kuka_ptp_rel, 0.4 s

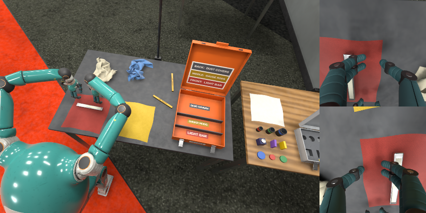R joints 123 49 -75 84 98 -94 -117, 568 -70 50, 0 0 -100, -100 -1 0, 38, tips 0 -28 145, 12 27 146, -12 27 147. L joints 144 52 -109 86 -61 74 56, 569 95 54, 0 0 -100, 100 2 0, 31, tips 0 25 145, 12 -23 146, -12 -23 146. Torso joints 316. Base. Camera 38 -569 1124, 46 5 -89, 19 -98 5

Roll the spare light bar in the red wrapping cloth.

R: PTP_REL {A1 0.41, A2 0.37, A3 -0.98, A4 -0.89, A5 0.44, A6 0.56, A7 -1.26}
R: GRIP(38.1)
L: PTP_REL {A1 -0.38, A2 -1.41, A3 0.19, A4 -1.08, A5 0.06, A6 -0.17, A7 0.32}
L: GRIP(31.4)
